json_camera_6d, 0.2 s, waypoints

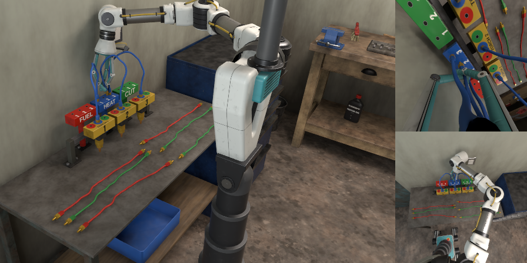R -390 -175 1575, -19 91 36, -5 36 -93, 18, tips 0 9 196, -4 -19 194, 16 7 195. Base. Camera 929, 8 -84 -53
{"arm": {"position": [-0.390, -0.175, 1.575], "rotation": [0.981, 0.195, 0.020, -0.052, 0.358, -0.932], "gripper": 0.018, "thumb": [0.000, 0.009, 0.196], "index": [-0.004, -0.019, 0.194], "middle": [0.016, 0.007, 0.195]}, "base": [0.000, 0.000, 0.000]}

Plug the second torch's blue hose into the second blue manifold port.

{"arm": {"position": [-0.396, -0.176, 1.572], "rotation": [0.963, 0.265, 0.053, -0.027, 0.288, -0.957], "gripper": 0.003, "thumb": [0.000, 0.004, 0.198], "index": [-0.001, -0.001, 0.200], "middle": [0.003, -0.002, 0.199]}, "base": [0.000, 0.000, 0.000]}
